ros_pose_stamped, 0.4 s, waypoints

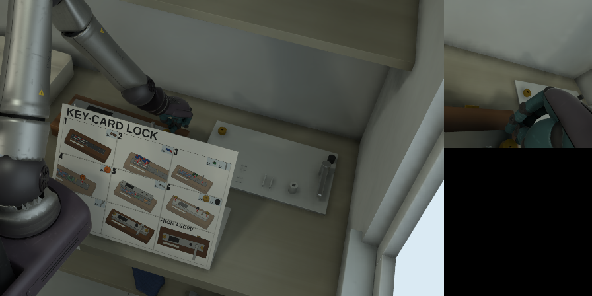R 546 -48 890, 1 0 -100, 92 -39 1, 0, tips 18 58 115, 25 50 124, 5 42 117, -10 43 56, -22 41 51. Base. Camera -358 -563 1938, 63 26 -73, 46 -88 9
pose: {position: {x: 0.5457, y: -0.0478, z: 0.8900}, orientation: {x: 0.835, y: 0.550, z: 0.004, w: 0.002}}
gripper: {position: 0.0000}
thumb: {thumb_x: 0.0178, thumb_y: 0.0576, thumb_z: 0.1146}
index: {index_x: 0.0250, index_y: 0.0495, index_z: 0.1240}
middle: {middle_x: 0.0053, middle_y: 0.0418, middle_z: 0.1172}
ring: {ring_x: -0.0098, ring_y: 0.0428, ring_z: 0.0562}
little: {little_x: -0.0218, little_y: 0.0415, little_z: 0.0507}
base: {forward: 0.0000, left: 0.0000, turn_left: 0.000}

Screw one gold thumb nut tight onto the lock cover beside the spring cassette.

pose: {position: {x: 0.5448, y: -0.0467, z: 0.8900}, orientation: {x: 0.834, y: 0.551, z: 0.003, w: 0.001}}
thumb: {thumb_x: 0.0165, thumb_y: 0.0589, thumb_z: 0.1091}
index: {index_x: 0.0233, index_y: 0.0453, index_z: 0.1229}
middle: {middle_x: 0.0037, middle_y: 0.0471, middle_z: 0.1177}
ring: {ring_x: -0.0099, ring_y: 0.0424, ring_z: 0.0571}
little: {little_x: -0.0212, little_y: 0.0408, little_z: 0.0513}
base: {forward: 0.0002, left: 0.0000, turn_left: 0.000}
